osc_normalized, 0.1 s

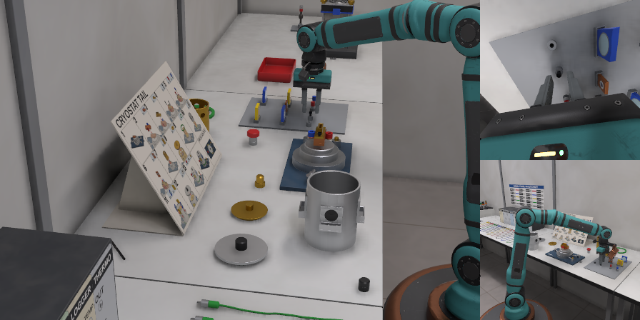R 390 -559 35, 0 0 -100, 94 -35 0, 28. Camera 953 1374 827, -16 -89 -44, -99 17 1

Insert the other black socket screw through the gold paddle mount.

[-0.001, -0.003, -0.003, 0.000, 0.000, 0.000, 1.00]
